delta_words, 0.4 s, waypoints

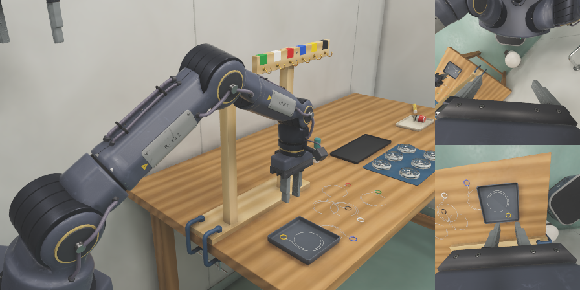R 169 524 885, 0 100 0, -76 0 -65, 31. L -366 97 789, 0 100 0, -98 0 22, 110. Camera 671, -1 39 92, 100 4 0

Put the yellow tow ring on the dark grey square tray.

done
